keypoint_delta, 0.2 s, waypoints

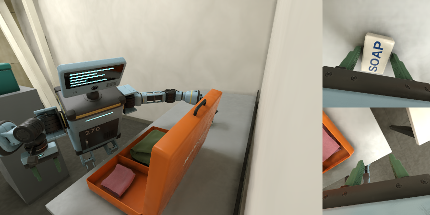R -501 473 501, 0 100 0, -77 0 -64, 59. L 345 660 1182, 0 100 1, -96 0 -28, 71. Base. Camera 678, -3 39 92, 100 7 0

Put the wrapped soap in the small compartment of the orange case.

L500500499505500502496500500 B500500500
